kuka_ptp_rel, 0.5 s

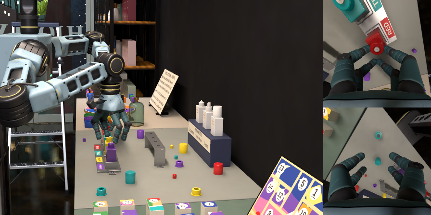R joints -22 66 30 134 -101 108 79, 322 -362 180, 2 2 -100, -68 74 0, 51, tips 19 -34 131, 19 34 131, -19 35 131, -19 -34 131. L joints 100 41 -118 129 -101 72 -124, 345 131 94, 5 6 -100, -84 54 -1, 22, tips 18 18 129, 19 -19 130, -19 -6 131, -19 6 131. Torso joints 796. Base. Camera 238 -1669 523, 18 97 -19, 98 -18 2

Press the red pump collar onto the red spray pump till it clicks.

R: PTP_REL {A1 -16.40, A2 -5.74, A3 -4.30, A4 -2.57, A5 -13.97, A6 -18.85, A7 -6.91}
R: GRIP(51.8)
L: PTP_REL {A1 2.87, A2 2.65, A3 2.31, A4 1.36, A5 4.39, A6 1.59, A7 -1.71}
L: GRIP(48.0)
L: SET_thumb({thumb_x 0.1, thumb_y 12.2, thumb_z 2.3})
L: SET_index({index_x 0.0, index_y -12.5, index_z 1.6})
L: SET_middle({middle_x 0.0, middle_y -23.0, middle_z 0.2})
L: SET_ring({ring_x 0.0, ring_y 23.0, ring_z 0.3})
SET_torso({t1 0.9})
